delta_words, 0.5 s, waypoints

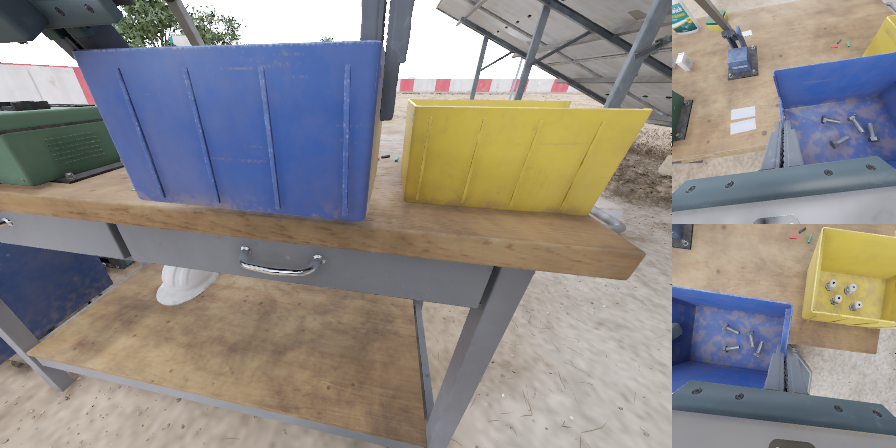R 39 15 250, 2 98 21, 98 2 -21, 3. L -183 48 305, 14 80 59, 98 -2 -21, 2. Head 11 29. Camera 801, 0 49 87, 100 0 0

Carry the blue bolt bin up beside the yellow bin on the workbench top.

R right 15 down 7 away 118 ccw 1 tipright 1 close 2 L right 11 down 7 away 114 tipaway 1 ccw 1 tipleft 1 close 2
